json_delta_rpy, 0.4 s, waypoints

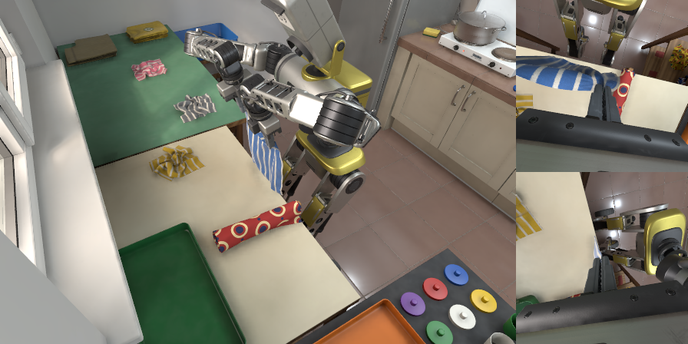R 240 -122 265, -24 0 -97, -97 -2 24, 2. L 245 67 256, -25 0 -97, -2 100 1, 3. Base. Camera 645 728 919, -33 -61 -72, -88 47 0

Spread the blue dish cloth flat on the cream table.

{"right": {"position": {"x": 0.1, "y": -0.1, "z": -0.1}, "rotation": {"roll": 0.1, "pitch": 0.0, "yaw": 0.0}, "grip": 0.00}, "left": {"position": {"x": 0.3, "y": -0.2, "z": 0.2}, "rotation": {"roll": -0.1, "pitch": -0.1, "yaw": -0.2}, "grip": 0.05}, "base": {"forward": 0.1, "left": 0.1, "turn_left": 0.0}}
